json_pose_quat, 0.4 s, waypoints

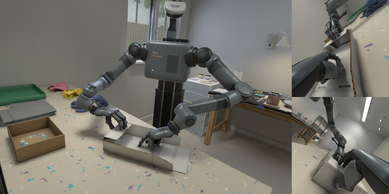R 506 -95 65, 0 54 -84, -4 84 54, 48, tips 17 17 123, 27 81 124, 6 83 124, -15 78 121. L 502 90 0, 9 -15 -98, -47 86 -18, 0, tips 35 -77 94, 30 -110 120, 6 -40 65, -13 -38 60. Base. Camera 1172 295 482, -89 -34 -31, -38 92 7
{"right": {"position": [0.506, -0.095, 0.065], "rotation": [0.003, -0.019, 0.960, 0.281], "gripper": 0.048, "thumb": [0.017, 0.017, 0.123], "index": [0.027, 0.081, 0.124], "middle": [0.006, 0.083, 0.124], "ring": [-0.015, 0.078, 0.121]}, "left": {"position": [0.502, 0.090, 0.000], "rotation": [0.024, -0.246, 0.965, -0.085], "gripper": 0.000, "thumb": [0.035, -0.077, 0.094], "index": [0.030, -0.110, 0.120], "middle": [0.006, -0.040, 0.065], "ring": [-0.013, -0.038, 0.060]}, "base": [0.000, 0.000, 0.000]}

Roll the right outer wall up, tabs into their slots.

{"right": {"position": [0.509, -0.096, 0.074], "rotation": [0.000, -0.016, 0.922, 0.386], "gripper": 0.030, "thumb": [0.017, 0.023, 0.123], "index": [0.027, 0.076, 0.124], "middle": [0.006, 0.078, 0.124], "ring": [-0.015, 0.076, 0.121]}, "left": {"position": [0.499, 0.095, -0.020], "rotation": [0.013, -0.248, 0.968, -0.046], "index": [0.028, -0.089, 0.125], "ring": [-0.013, -0.038, 0.059]}}
